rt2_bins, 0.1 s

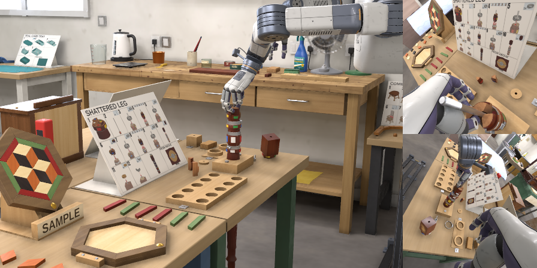R 400 -330 370, 0 0 -100, 62 78 0, 43, tips 15 7 124, 15 87 126, 6 44 74, -10 40 66, -22 39 59. L 545 -17 213, 1 -19 -98, -68 -72 13, 24, tips 14 -28 124, 21 -74 125, 4 -61 125, -10 -42 57, -22 -41 51. Base. Camera 378 1966 587, 14 -96 -23, -99 -14 0

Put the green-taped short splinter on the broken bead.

0 128 128 128 128 128 128 140 128 128 128 128 128 128 128 128 128 128 128 128 128 128 128 127 128 128 132 126 129 191 129 128 129 128 128 128 128 128 128 128 128 128 128 128 128 128 128 128
